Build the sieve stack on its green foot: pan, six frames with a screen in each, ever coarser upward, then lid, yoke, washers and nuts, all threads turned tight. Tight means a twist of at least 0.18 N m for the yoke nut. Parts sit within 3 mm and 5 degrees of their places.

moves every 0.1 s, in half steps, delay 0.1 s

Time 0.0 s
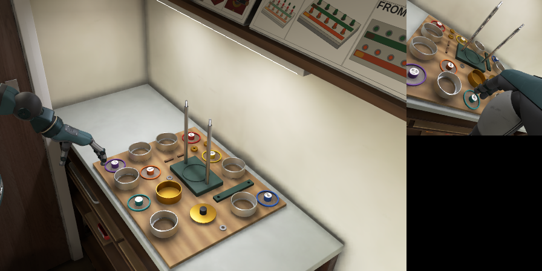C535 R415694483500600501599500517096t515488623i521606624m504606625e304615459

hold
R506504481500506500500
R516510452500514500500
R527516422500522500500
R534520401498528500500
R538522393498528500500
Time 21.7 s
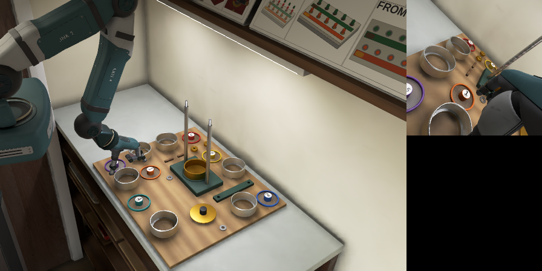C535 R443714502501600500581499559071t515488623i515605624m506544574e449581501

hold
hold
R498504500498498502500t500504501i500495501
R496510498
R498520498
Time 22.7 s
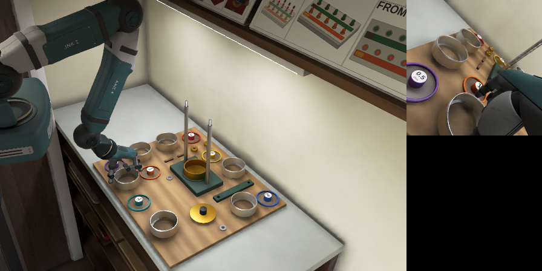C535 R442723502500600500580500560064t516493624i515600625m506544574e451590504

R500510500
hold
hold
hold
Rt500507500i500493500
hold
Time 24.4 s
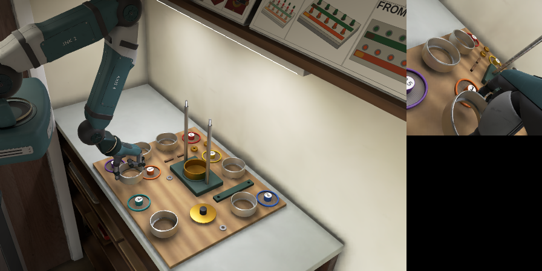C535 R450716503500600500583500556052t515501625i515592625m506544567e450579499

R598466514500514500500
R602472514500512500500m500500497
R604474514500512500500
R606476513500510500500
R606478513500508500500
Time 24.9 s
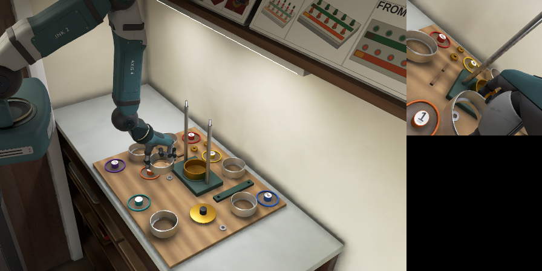C535 R477709507499600500589501546052t515501625i515592625m506544563e450568489

R600484514500508498500
R595490517500506498500
R576500515
R552514512500502500500
R529518507
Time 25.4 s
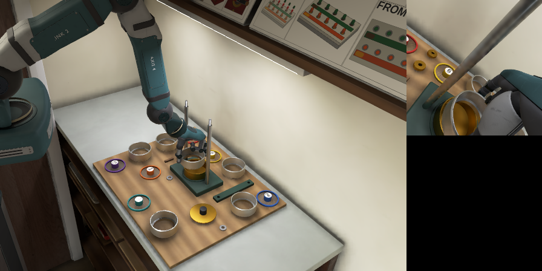C535 R498708511499600499591501542052t515501625i515592625m506544563e453570486

R512510503
hold
hold
hold
R498502502
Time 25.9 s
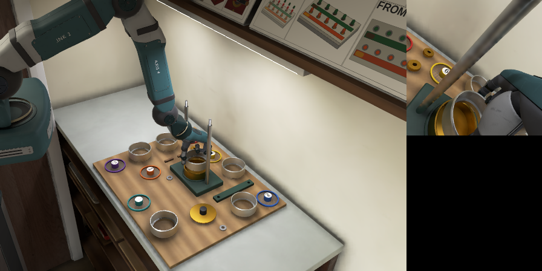C535 R500710512499600500591501542052t515501625i515592625m506544563e454572486

R497506504
R497512504
R498514500
R500514500
R500512500
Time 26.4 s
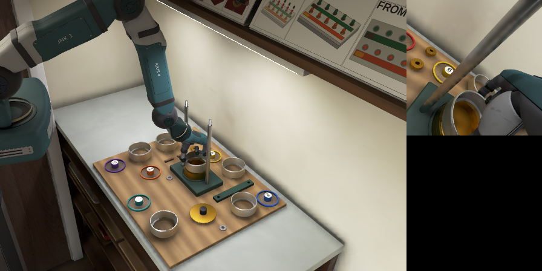C535 R500713512499600500591501542052t515501625i515592625m506544563e455575487

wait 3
Rt501514500i501486500
R500500500t499500500i500499500
Rt500498500i500502500
Rt500496500i500504500
Rt501495500i500507500m500500503
Rt500491499i500509499m500500506
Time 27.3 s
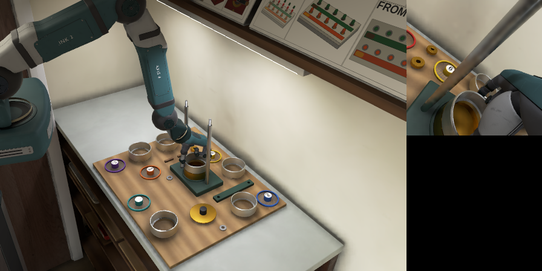C535 R499714512499600500591501542057t515497624i515596625m506544563e455576487

Rt500492499i500506499
Rt500494499i501505499m500500506
Ri500503499m500500505
Rm500500505
hold
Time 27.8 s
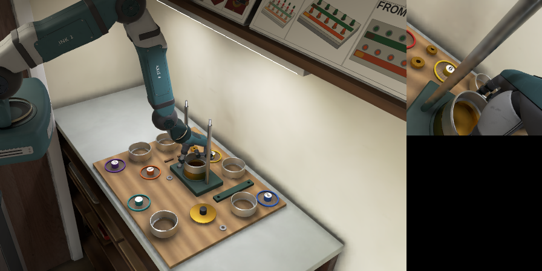C535 R499714512499600500591501542071t516488623i515605624m506544572e455576487

hold
R500496500
R500474500
R496452498
R475450495500498498500
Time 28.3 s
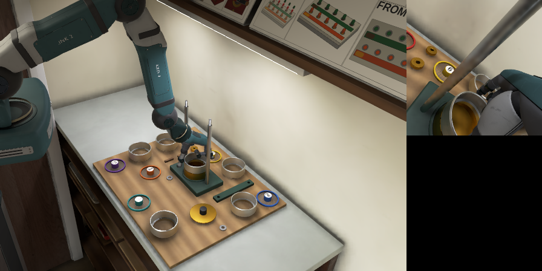C535 R500710512500600500591500542072t516488623i515606624m506544574e453571486

R451464494502498498500
R427482493502498500500
R408496493502496500500
R397504498502490500500
R394510509500486500500
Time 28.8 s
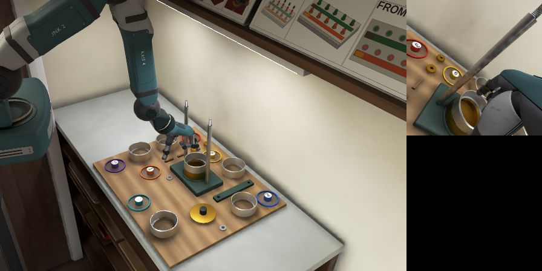C535 R482704510501600502589498545072t516488623i515606624m506544574e447564489

R395514517500482502500
R396514525500480502500
R397514528500476500500
R397516528498472500500
R397518528498472500500
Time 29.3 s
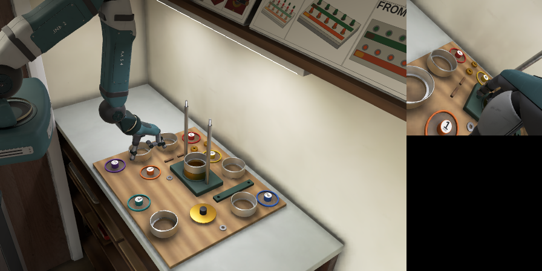C535 R454707515501600502579498562072t516488623i515606624m506544574e441568502

R399520530498470500500
R405526530500470500500
R415530526500474500500
R440536519500482502500
R465536512500488502500
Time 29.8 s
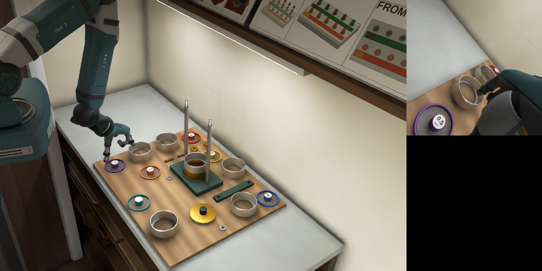C535 R431714522501600501560499580072t516488623i515606624m506544574e431578518

R485522506
hold
R498500500
R498500500500500500500
R500500500
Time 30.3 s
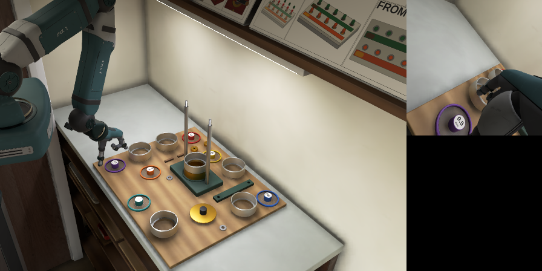C535 R428718523500600501558499582072t516488623i515606624m506544574e430581520

hold
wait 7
R502504500t499513502i500486502
R504508502t499517502i500482502
R504516502i500485501
R502522500498500500500t500510500i500489500
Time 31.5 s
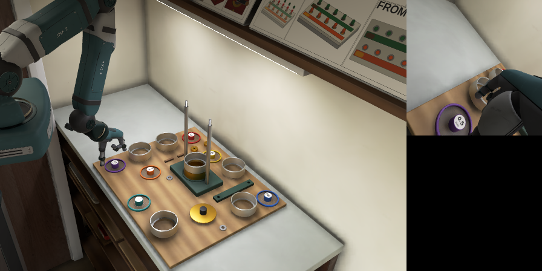C535 R428719523500600500558499582051t515501625i515591626m506544574e431583520

R500526498t500508499i500489500
R500526498t500510499i500488500
R500522498t500510500i500489500
R500516500t500511500i500495500
R500508500t500501500i500497500
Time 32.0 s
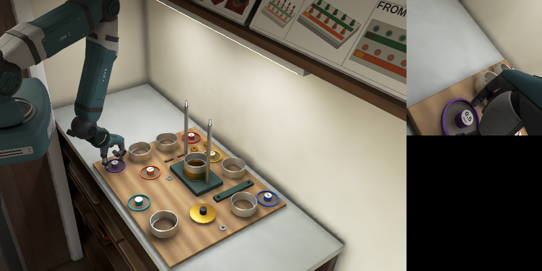C535 R428725523500600500558500582029t515515624i515575626m506544574e432590522

Rt501509499i501489498m500500498
Rt501517496i502480495m500500497
Rt502524494i503476493m500500497
R500500500t499501501i499501502m500500502
Rt500499501i500503501m500500502
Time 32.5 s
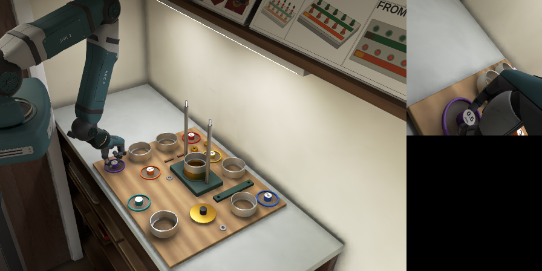C535 R428726523500600500558500582010t516527623i516561623m506544571e432590522

Rt501506499i501496499m500500499
Rt501513497i502489496m500500497
R502496500500502500500m500500497
R509478495500504500500t501513497i501487497m500500497
R521456489500508500500t501513497i501487496m500500497
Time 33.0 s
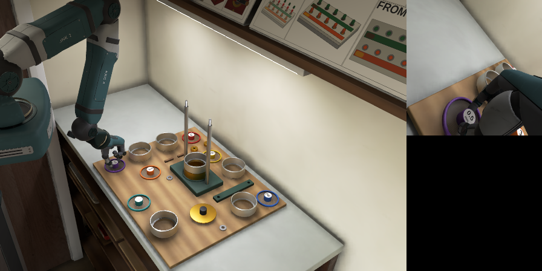C535 R429725523500600500558500581010t516528623i516563624m507544570e433588521

R548446482500516500500i502486496m500500497
R576446475500526500500t501515496i502486495m500500497
R593454473500528500500
R602460474500528500500m500500497
R608464475500528500500
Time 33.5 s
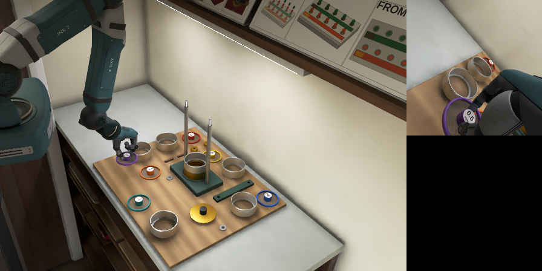C535 R446712518500600500573500569010t516528624i515562624m507544566e441572505

R610468477500526500500
R610470479498522500500m500501498
R610470479498520498500
R610472479500518498500
R610476481500518498500
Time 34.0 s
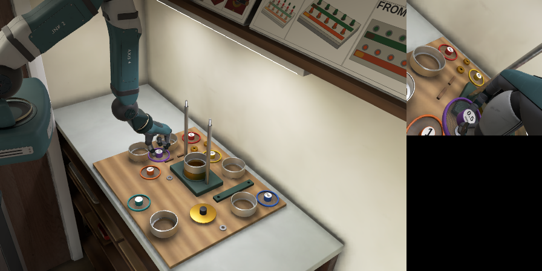C535 R475704513500600500586500551010t516528624i515562624m507545563e446563490

R605482487500514500500
R596492495500510500500
R570508500500506498500
R547518502500504498500
R522514501
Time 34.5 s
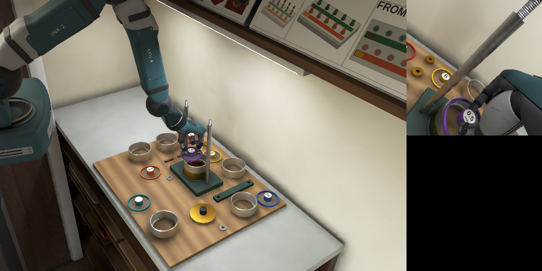C535 R498702511500600500591500542010t516528624i515562624m507545563e451566485

R506506499
hold
hold
R502504500
R502510500
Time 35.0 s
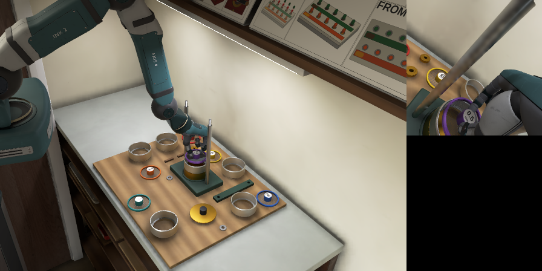C535 R500704512500600500591500542010t516528624i515562624m507545563e452567485

R502516498
R500522498
R500526500
R500528500
R500526500t500515496i503486495
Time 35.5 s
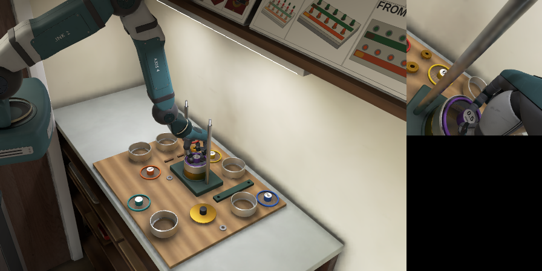C535 R500709511500600500591500542010t516528624i515562624m507545563e454573486

R500520500
R498512500
hold
hold
Rt500507498i500493498
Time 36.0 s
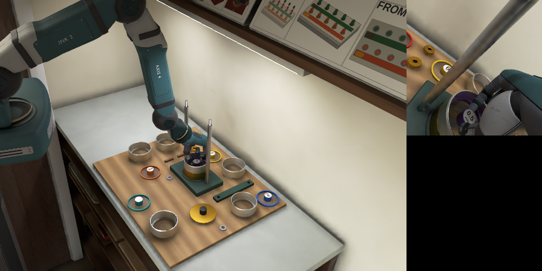C535 R500713511500600500591500542010t514528624i517562624m507545563e455575487

Rt501500500i500499500
Rt500498500i500502500
Rt500497500i500503500
Ri500502500
hold
R502486500i500502500m500499503
